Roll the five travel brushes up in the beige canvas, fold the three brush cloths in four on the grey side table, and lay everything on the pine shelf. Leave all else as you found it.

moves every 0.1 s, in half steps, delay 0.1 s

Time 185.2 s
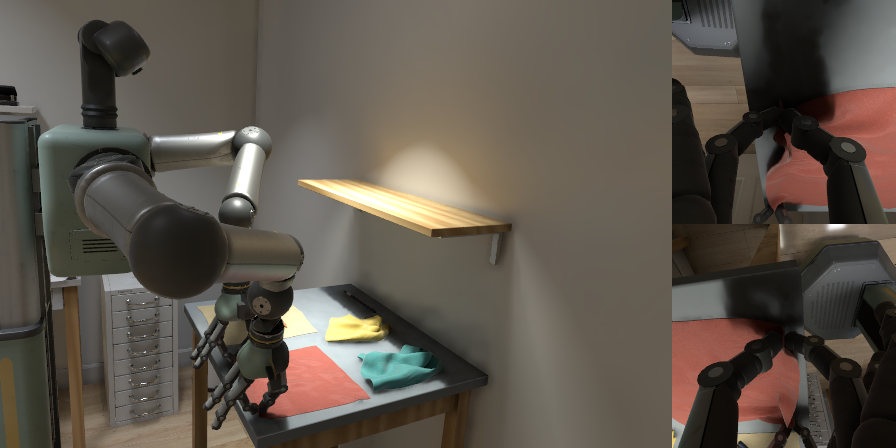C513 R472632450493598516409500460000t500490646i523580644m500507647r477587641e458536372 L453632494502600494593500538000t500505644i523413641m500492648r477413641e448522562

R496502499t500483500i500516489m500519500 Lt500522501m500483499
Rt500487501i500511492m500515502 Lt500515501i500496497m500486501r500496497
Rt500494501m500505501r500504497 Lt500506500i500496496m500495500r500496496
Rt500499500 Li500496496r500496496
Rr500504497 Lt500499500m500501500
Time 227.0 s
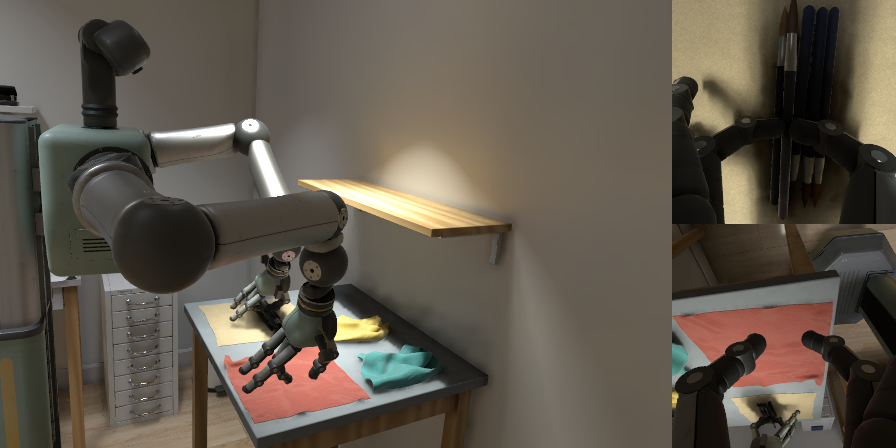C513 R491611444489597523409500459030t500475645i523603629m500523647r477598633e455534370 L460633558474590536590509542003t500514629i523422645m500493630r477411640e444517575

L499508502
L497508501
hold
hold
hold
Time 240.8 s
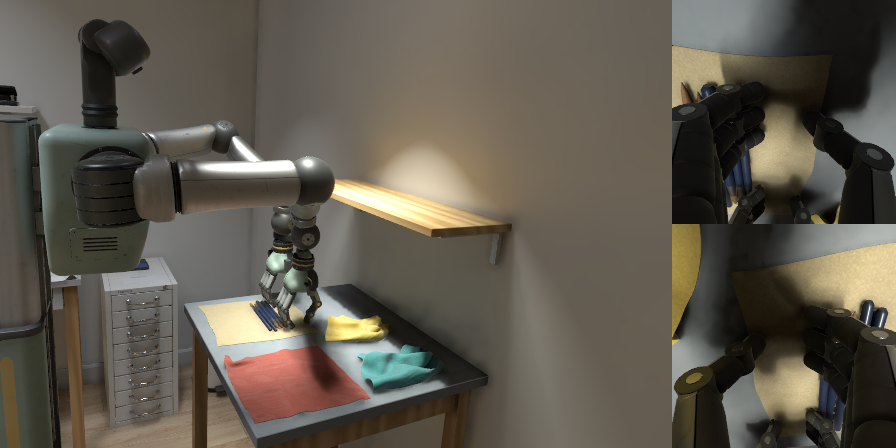C513 R484633552497600502409498459032t500475645i523525647m500525647r477525646e488532483 L469634584499600496591502541032t500525645i523475647m500476646r477476647e416521619

hold
L497504498t500502501
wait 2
Rt500503500i500497500m500497500r500497500 Lt500498500i500503500m500503500r500504500
Rt500505500i500495500m500495500r500496500 Lt500496500i500505500m500505500r500506500
Rm500495500r500496500
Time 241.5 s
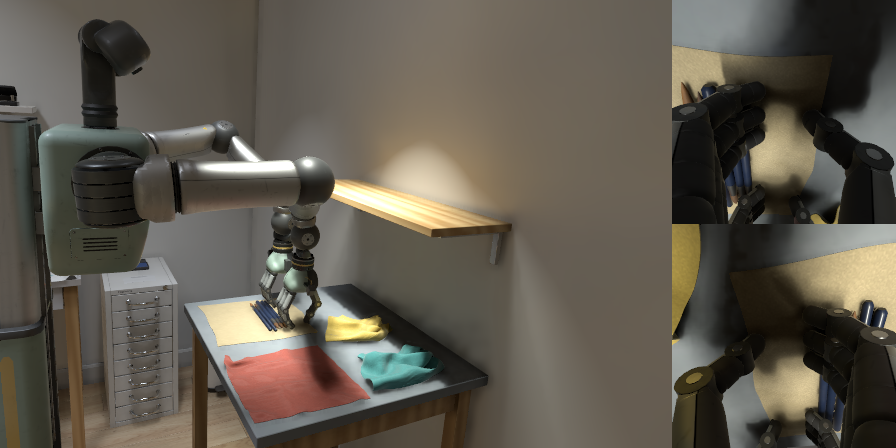C513 R484633552497600502409499459032t500474645i523524647m500524647r477524646e488532483 L469634584499600496591502541032t500525645i523476647m500476646r477476647e416521619

Rt500505500i500495500m500495500r500496500 Lt500496500i500505500m500505500r500506500
Rt500505500i500495500m500495500r500496500 Lt500496500i500505500m500505500r500506500
Ri500495500m500495500r500496500 Lt500496500i500505500m500505500r500506500
Rt500504500i500495500m500495500r500496500 Lt500496501i500505500m500505500r500506500
R499504497t500504500i500495500m500495500r500496500 Lt500496501i500505500m500505500r500506500
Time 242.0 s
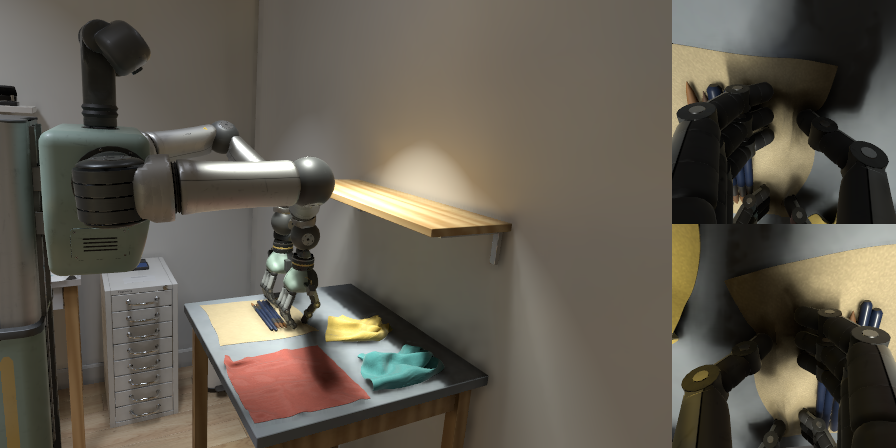C513 R484633552497600502409498459019t500481645i523518647m500517647r477518646e488532483 L469634584499600496591503540019t500520644i523482646m500483647r477485647e416521619

Rt500504500i500495500m500495500r500496500 Lt500496500i500505500m500505500r500506499
Rt500504500i500495500m500495500r500496500 Lt500496500i500505500m500505500r500506499
R498506496t500504501i500495500m500494500r500496500 Lt500496500i500505500m500505500r500506500
Ri500495500m500494500r500496500 Lt500496500i500505500m500505500
R499504497t500503501i500496500m500494500r500496500 Lt500496500i500504500m500505500r500504500
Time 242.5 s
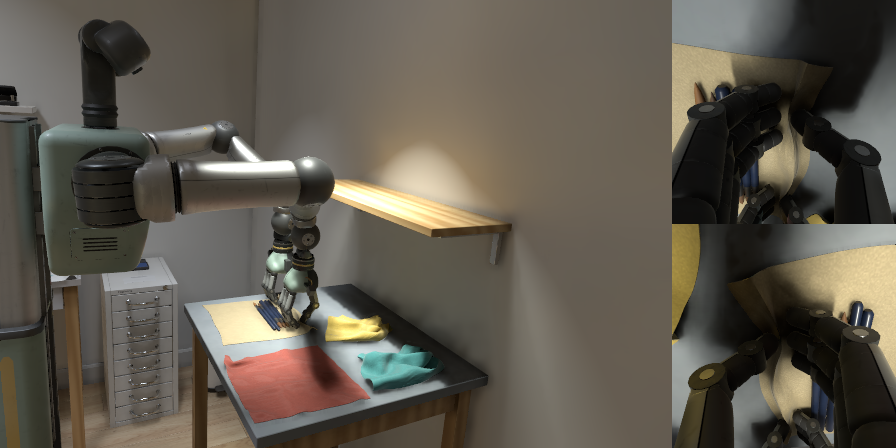C513 R484634552497600502409498459006t500486644i523511646m500510647r477513646e488532483 L469634584499600496591503540007t500515644i523488646m500490647r477493646e416521619

Rt500504500i500496500m500494499r500495500 Lt500496501i500504500m500505500r500505500
Rt500504500i500495500m500494499r500495500 Li500504501m500505500r500505500
Rt500503500i500495500m500493499r500495500 Lt500496501i500504501m500506500
Rt500500499i500495500m500498499r500495500 Lt500501500i500505500m500504499
Ri500495500r500495500 Li500506499m500502498
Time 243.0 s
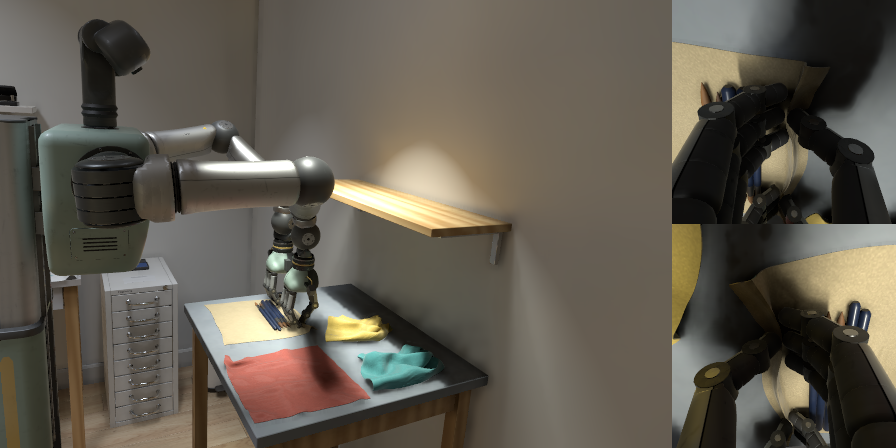C513 R484633552497600502409498459000t500489645i523505647m500506648r477507647e488532483 L469634584499600496591503540001t500512646i523494647m500493648r477499647e416521619

Rr500495500 L498506499t500490495i500505497m500508496r500505497
R498504496t500505498i500499499m500495498r500499499 L498504499t500480490i500509495m500513494r500509495
Rt500515494i500495497m500490496r500495497 Lt500472485i500512493m500518492r500513493
Rt500523488i500491494m500485493r500491494
Rt500525486i500490494m500483492r500490494 Lt500475486i500505497
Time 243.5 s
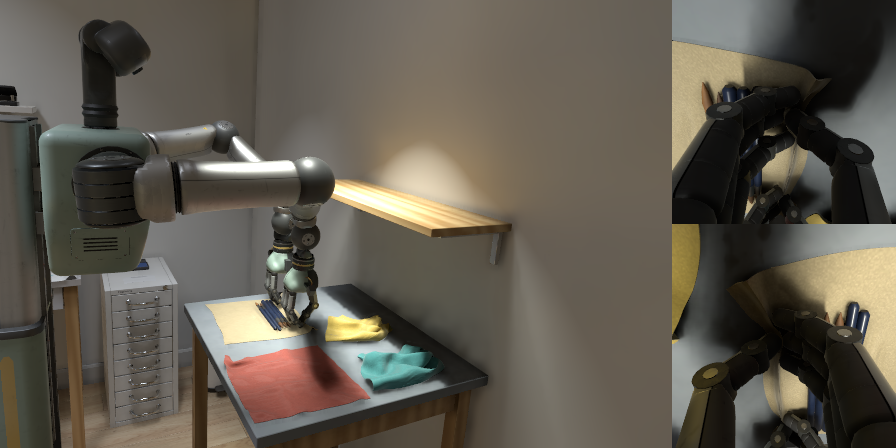C513 R484633552497600502409498459000t500489644i523499645m500506647r477501645e488532483 L469634584499600495591503540000t500509644i523505642m500492648r477505644e416521619

R498504496
Ri500497499 L498504499
Rr500494497 Li500500501
R501506496
hold
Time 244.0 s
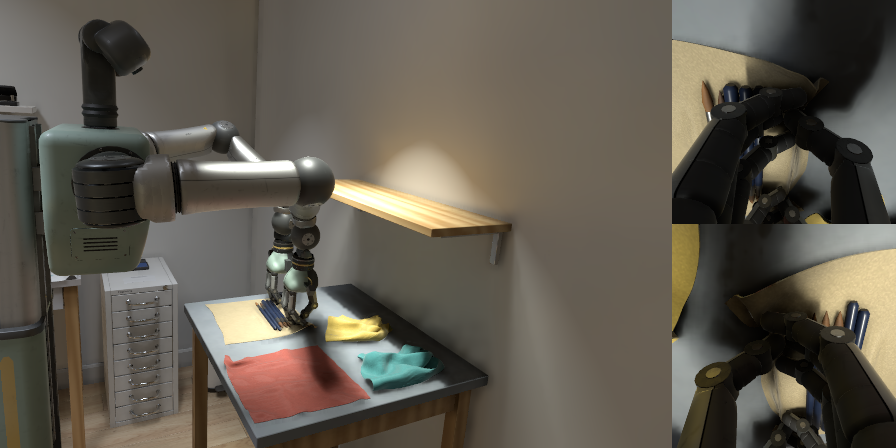C513 R484633552497600503409498459000t500492643i523491641m500508647r477498643e488532483 L469634584499600495591503540000t500509644i523508641m500492648r477506644e416521619

L497506501
Rt500521488
L497504501
hold
R499504494
hold
hold
R499506494
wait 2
R499502494 L497500501
R499496494 L496496502
R500490493 L494490501
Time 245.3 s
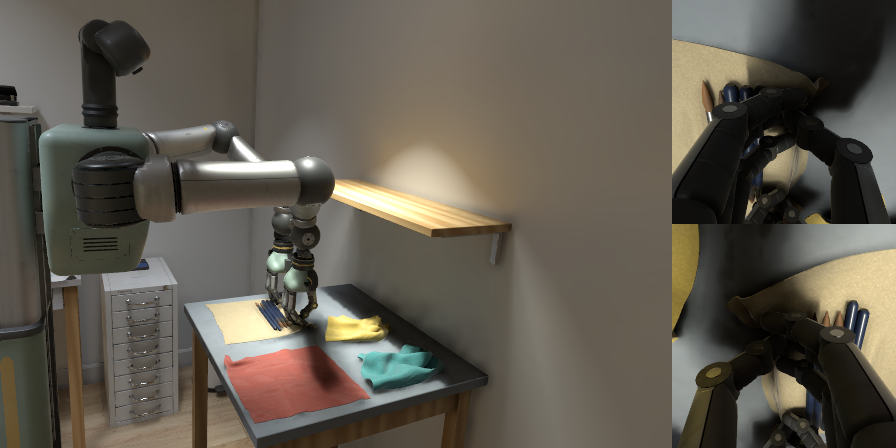C513 R484633552497600502409498459000t500493643i523491641m500509648r477498643e488532483 L469634584499600495592503540000t500509644i523508641m500492648r477506644e416521619

R498486492 L494484501i500500499
R498484489 L492482502
R498484489 L492484502
R496486488 L492484502
R494488487 L489486502
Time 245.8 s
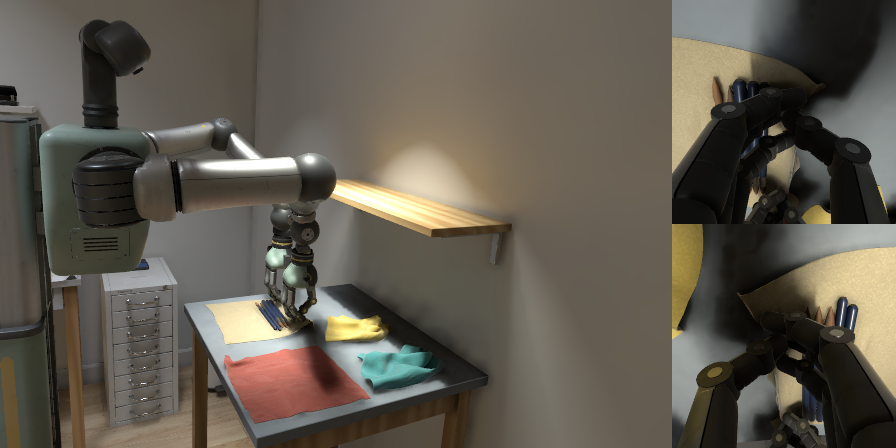C513 R483630552497600503409498459000t500494643i523491641m500509648r477498644e488530482 L468630583499600495592503540000t500507644i523508640m500491649r477505644e415519620

R493488488 L486488503
R494490487 L486490503
R494492487 L491492503
R497496486 L492494504
R500498488 L492496504
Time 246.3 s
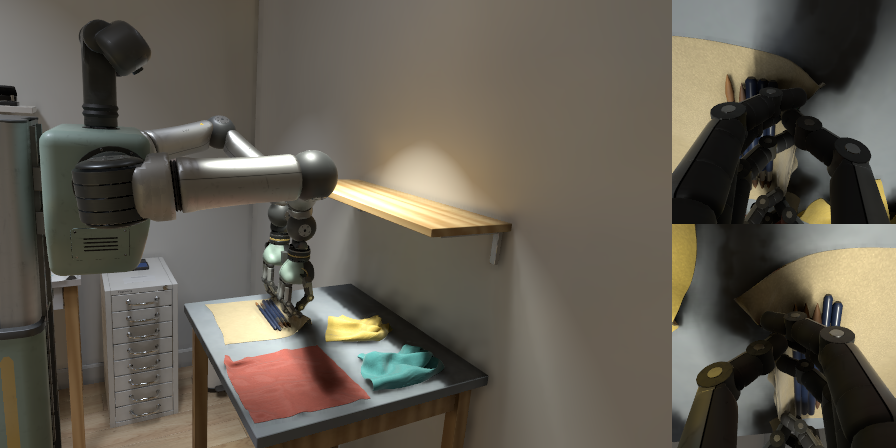C513 R481627551496600503409498459000t500494643i523491641m500509648r477498644e489528481 L466628583499600495592503540000t500507644i523508640m500491649r477505644e413518621

hold
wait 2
R499498490 L493498503
R496498488 L490496501
R492496487 L487494498
R489496488 L485494497
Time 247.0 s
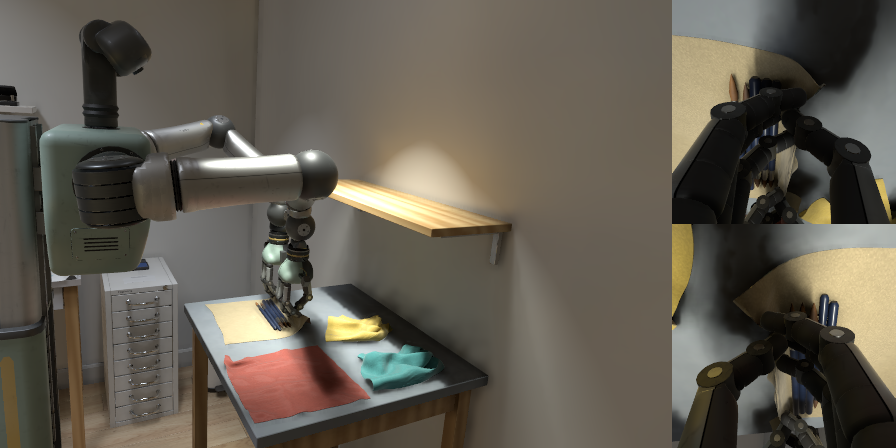C513 R480627550496600503409498459000t500494643i523491641m500509648r477498644e489528480 L465628583499600495592503540000t500507644i523508640m500491649r477505644e412517621

R488496490 L484496495
R488498490 L484496495
R488498490 L486496496502498501500
R488498490 L484498495
R488500490499502502500 L484500495
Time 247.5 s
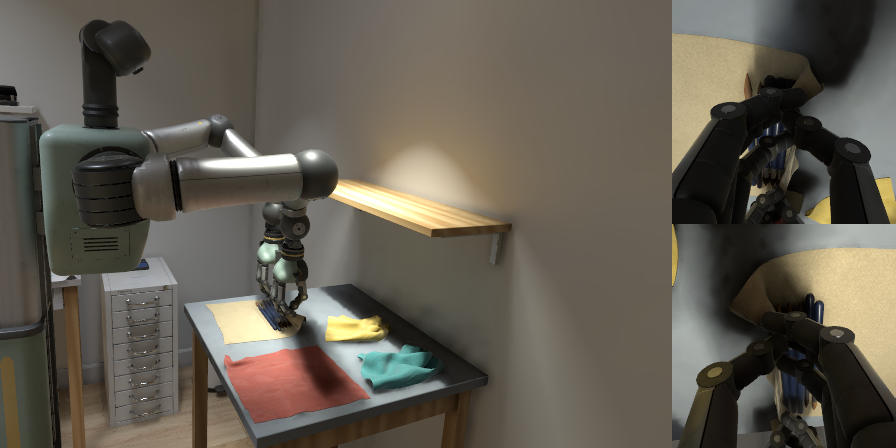C513 R477626549497600502409498459000t500494643i523491641m500509648r477498644e489528480 L462627581499600495592503540000t500507644i523508640m500491649r477505644e411517622

R486500488 L483500496
R486502488 L484500495501498503500
R488502490497500501500 L486500496
R489504488498500503500 L486502496499500502500
R488504490498500503500 L486504496499500502500
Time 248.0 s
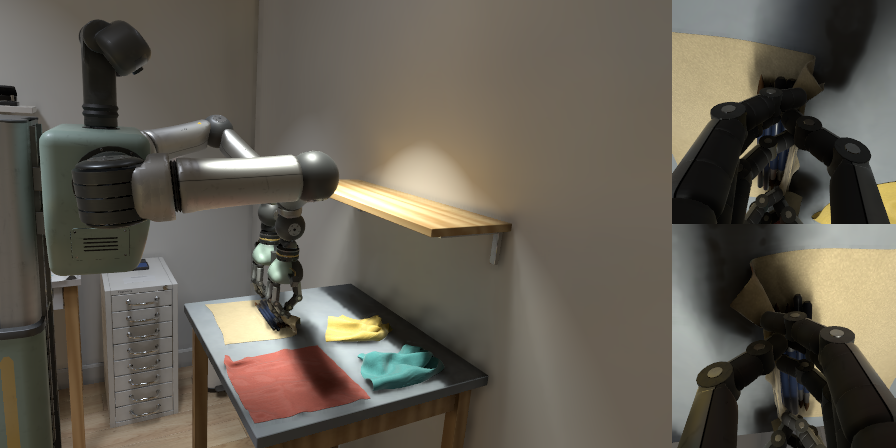C513 R473627547495600502409496460000t500494643i523491641m500509648r477498644e490529479 L458627579497600496591504541000t500507644i523508640m500491649r477505644e411517622

R488504490498500503500 L486504496499498504500
R489504491 L488504497
R492504490499502502500 L489502498
R494504491 L491502499
R497502493499500502500
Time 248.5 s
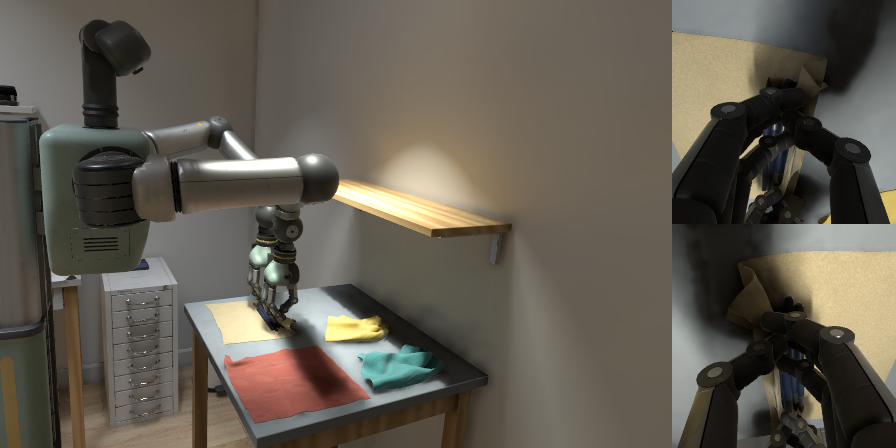C513 R471628546493600501409494460000t500494643i523491641m500509648r477498644e490530479 L456629578496600494591506541000t500507644i523508640m500491649r477505644e410518623

R499500494
hold
hold
R497498493502500494500 L494498498502500497500
R494498494503500488500 L492496497504500491500
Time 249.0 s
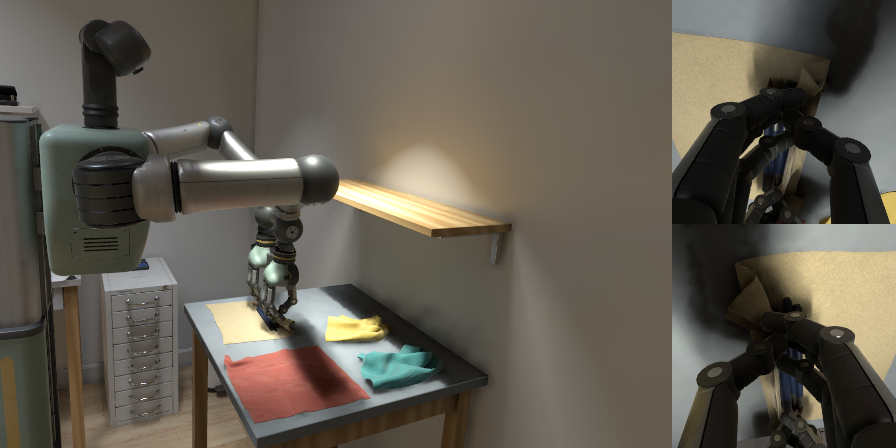C513 R470628546492600500409493460000t500494643i523491641m500509648r477498644e490530479 L455629578496600495591506541000t500507644i523508640m500491649r477505644e410518623

R490496493507500483500 L491494496508500484500e489494505
R487498494510500478500 L487496494512500479500
R488498492511500476500 L488496492510500478500e486512510
R488498492511500476500 L488498492510500478500e482524517
R487498494509500475500 L489498495511500476500
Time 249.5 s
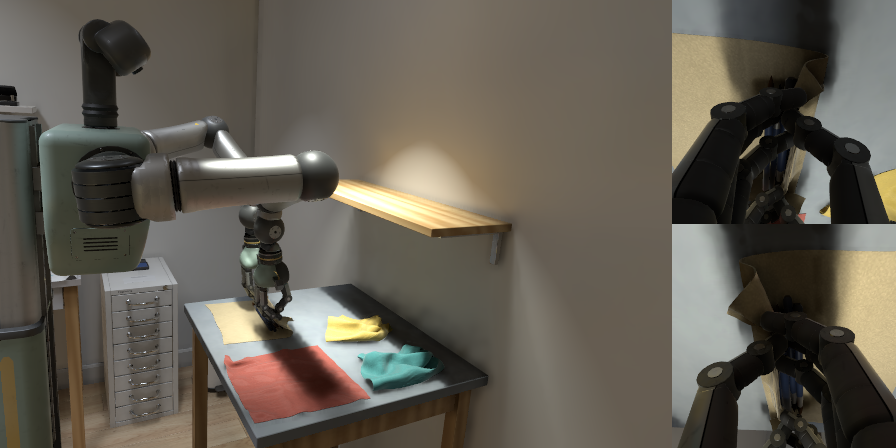C513 R468628545510599508409513460000t500494643i523491641m500509648r477497643e490528479 L454628577512599502591488541000t500507644i523508640m500490649r477506644e407518625

R489498495508500477500e488484521 L487498494511500476500
R489498495510500478500e483476530 L488498492510500478500
R488500492511498476500e476470537 L488500492510500478500
R488502492511500476500e476482540 L490500493510500478500
R490502493510500478500e475494541 L488502492510500478500e507530500
